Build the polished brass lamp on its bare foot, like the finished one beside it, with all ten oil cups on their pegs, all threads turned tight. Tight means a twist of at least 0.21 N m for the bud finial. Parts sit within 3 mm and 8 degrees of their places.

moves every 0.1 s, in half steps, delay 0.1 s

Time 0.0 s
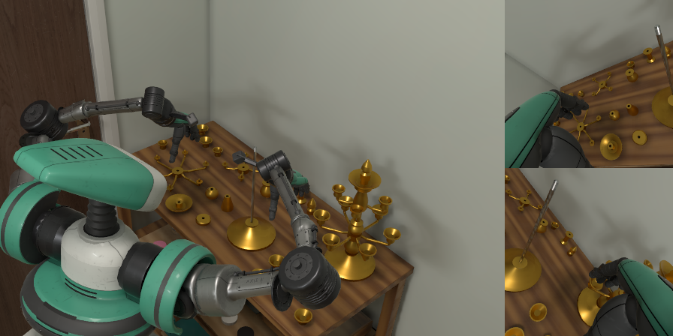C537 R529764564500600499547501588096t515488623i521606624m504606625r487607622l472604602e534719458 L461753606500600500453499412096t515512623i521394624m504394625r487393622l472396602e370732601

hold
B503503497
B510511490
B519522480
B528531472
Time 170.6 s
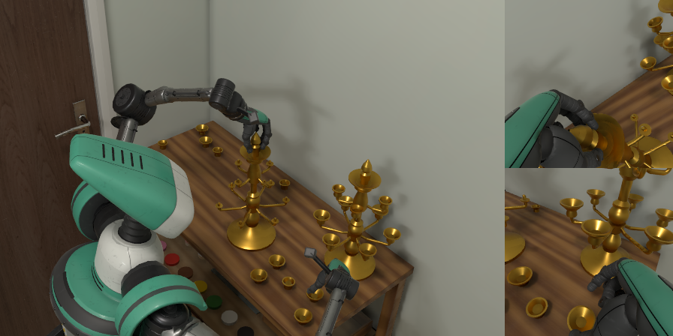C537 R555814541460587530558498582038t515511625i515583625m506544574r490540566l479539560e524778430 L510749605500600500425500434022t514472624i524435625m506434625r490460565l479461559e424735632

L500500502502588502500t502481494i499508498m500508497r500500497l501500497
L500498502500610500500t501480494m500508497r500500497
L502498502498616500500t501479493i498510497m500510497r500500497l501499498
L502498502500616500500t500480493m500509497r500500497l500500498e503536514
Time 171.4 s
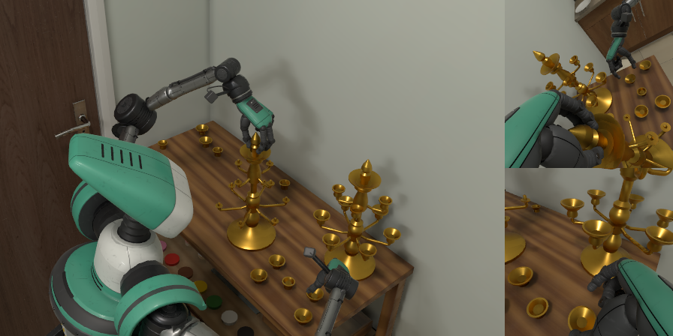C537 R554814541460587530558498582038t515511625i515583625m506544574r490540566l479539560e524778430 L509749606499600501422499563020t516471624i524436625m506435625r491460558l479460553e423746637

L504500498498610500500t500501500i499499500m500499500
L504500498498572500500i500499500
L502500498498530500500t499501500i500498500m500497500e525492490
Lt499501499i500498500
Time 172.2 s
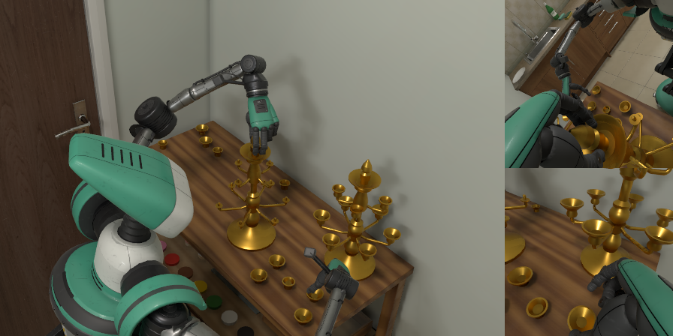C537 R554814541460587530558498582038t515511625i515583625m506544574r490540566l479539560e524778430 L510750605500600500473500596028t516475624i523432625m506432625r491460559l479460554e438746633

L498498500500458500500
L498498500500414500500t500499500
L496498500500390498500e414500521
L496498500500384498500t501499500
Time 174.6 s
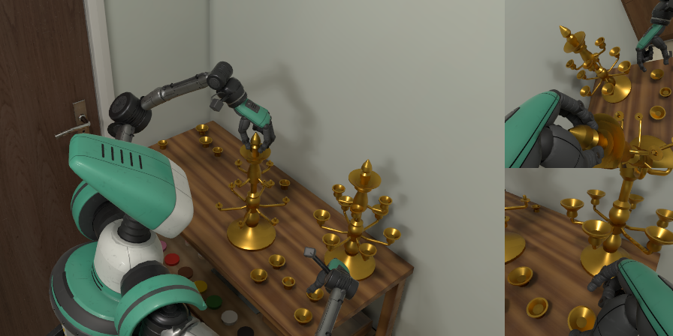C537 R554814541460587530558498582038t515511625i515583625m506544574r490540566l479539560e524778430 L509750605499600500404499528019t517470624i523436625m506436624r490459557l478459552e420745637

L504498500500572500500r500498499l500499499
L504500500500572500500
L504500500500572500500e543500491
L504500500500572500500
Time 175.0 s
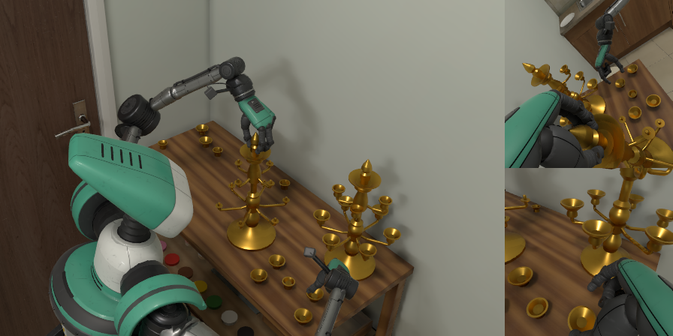C537 R554814541460587530558498582038t515511625i515583625m506544574r490540566l479539560e524778430 L509750606500600501430499571019t517470624i523436625m506436624r490457556l478458551e426747637

L504498498500572500500
L504498498498568500500t499469487
L504500498498544500500
L504500498500518500500
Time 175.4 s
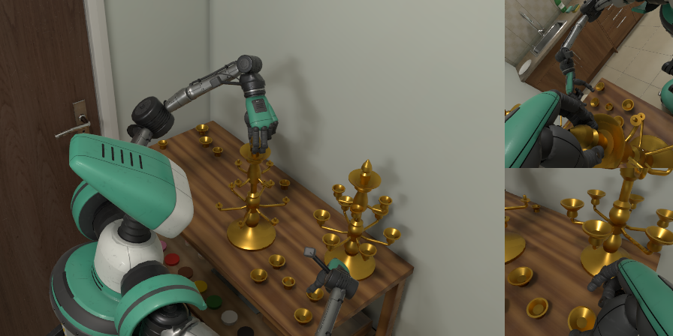C537 R554814541460587530558498582038t515511625i515583625m506544574r490540566l479539560e524778430 L510750606500600500470500595019t517470624i523436625m506436624r490457556l478458551e436747634

hold
hold
L502500500
hold
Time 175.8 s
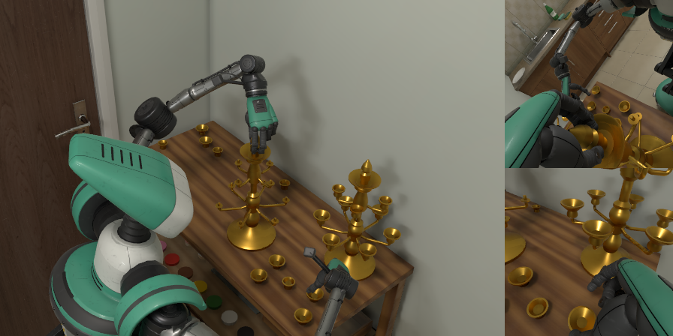C537 R554814541460587530558498582038t515511625i515583625m506544574r490540566l479539560e524778430 L509750606500600500473500596019t517470624i523436625m506436624r490457556l478458551e438747633

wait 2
L504500498500502500500t499473490i498512496m500512495
L504498496500504500500t499488497i499505499m500505498
Lt500501500i500499500m500499500
L504500498500500500500i500499500
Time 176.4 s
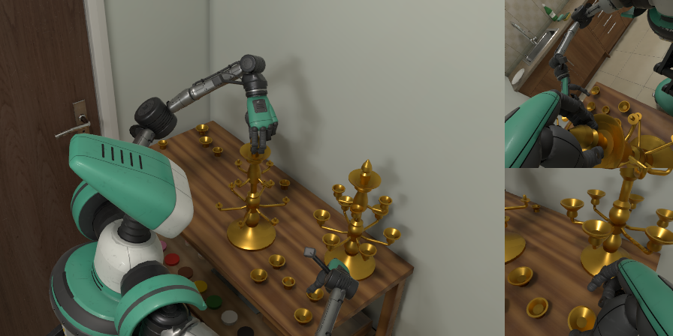C537 R554814541460587530558498582038t515511625i515583625m506544574r490540566l479539560e524778430 L509749606500600500475500597020t516471624i523436625m506436625r490457556l478458551e438747633

L504500498500498500500t500501500i500498500m500498500
L502500498500490500500t499501500i500498500m500498500
L500500498500452500500i500498500m500498500
L498500500500412500500t499500499i500499500
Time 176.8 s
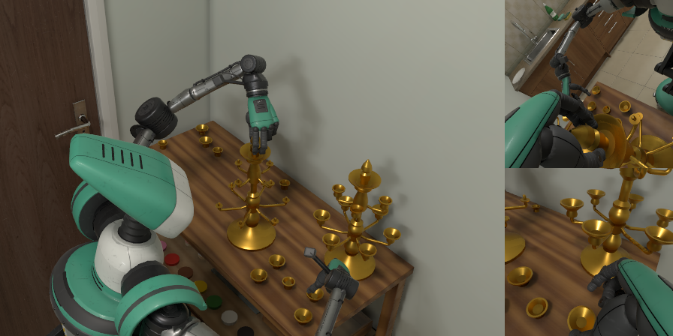C537 R554814541460587530558498582038t515511625i515583625m506544574r490540566l479539560e524778430 L510750605500600500472500596026t517474624i524434625m506434625r490457556l478458551e438747633

L496498502498390500500t499499499i500501500e416496519
L496498500498386500500
L498498498500386498500
L500498498500386498500t500501500r500501501l500501501
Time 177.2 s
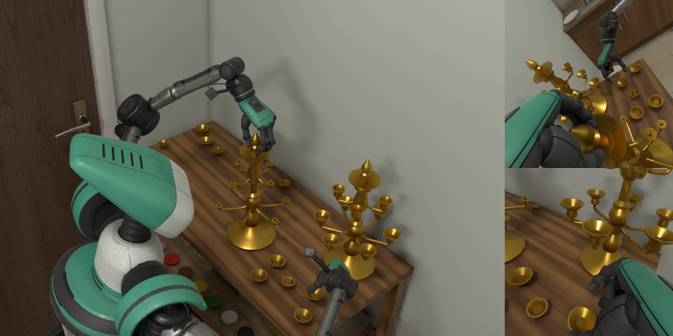C537 R554814541460587530558498582038t515511625i515583625m506544574r490540566l479539560e524778430 L510750606499600500417499556026t516474623i524433625m506433625r490457556l478458551e424746637

L500498498498384500500i500499500r500501502e481470490
L498498498498384500500t499500501i500501501m500502501r500503510l501503509
L498498498500384500500t499494501i500503501m500504501
L500500498500392500500t499491501i500504500m500504500e535446469
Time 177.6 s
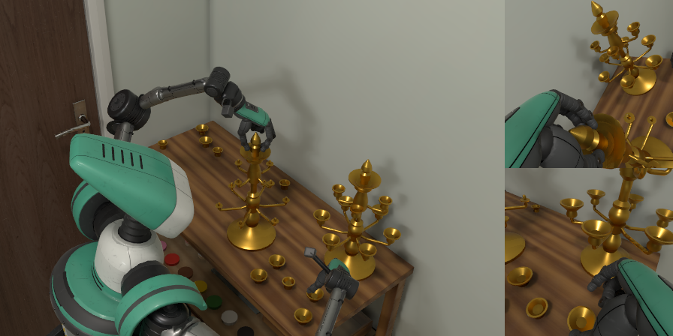C537 R554814541460587530558498582038t515511625i515583625m506544574r490540566l479539560e524778430 L510749606500600499402499478027t516475624i524433625m506433625r490459560l478460554e419741635

L500500498502432500500t500496500i500501499m500501499
Lt502494498i499505499m500505498
Lt504480493i498511497m499512495r500499498l501499498
L500500502500506502500t505469487i498517494m499518492r500500497
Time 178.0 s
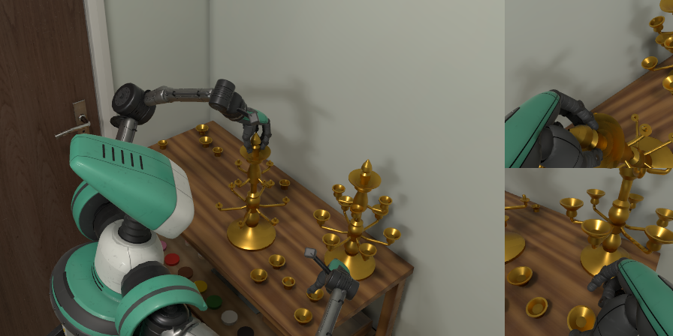C537 R555814541460587530558498582038t515511625i515583625m506544574r490540566l479539560e524778430 L510749605500600500425501434022t514472625i524435625m506434626r490460566l479461560e424734631

L500500500500530500500t505466485i497519493m499518492r500500497l501500497
L500498500500556500500t505465485i497519493m500518492r500500497l500500497
L500498502500570500500r500500497
L500498502500570500500t503467485r500500497l500500498
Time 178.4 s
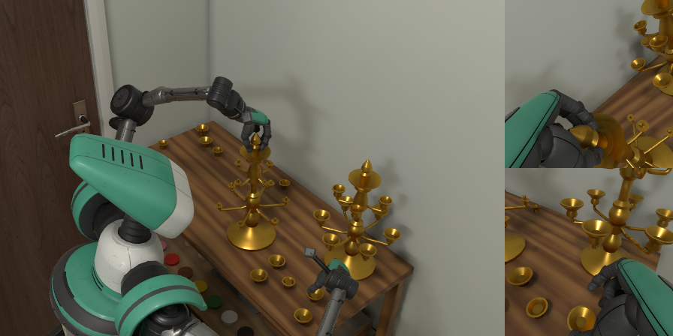C537 R554814541460587530558498582038t515511625i515583625m506544574r490540566l479539560e524778430 L510750605500600500414500450019t516470624i523436625m506436625r490460562l479461556e422737633

L500498500500570500500t502468486i498517494m499515493r500500497l500499498e483526513
L500498498500570500500t501470488m499514494l500499498
L502498498500572500500t501471489i497515495r500499498l500499498
L502500498500572500500t501472489m499513494r500499498l500499498
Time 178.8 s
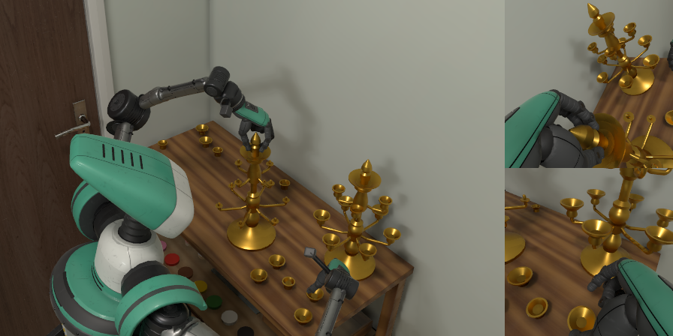C537 R554814541460587530558498582038t515511625i515583625m506544574r490540566l479539560e524778430 L510750606499600500400499497019t517471624i525437625m507437625r490460559l479460554e419743636

L502500498500570500500t501473490i497514496m499512495
L502498500500570500500t501474490r499499499l500499499e522506500
L502498500500572500500t501475491i499513496
L502500498500572500500m499511495r499499499
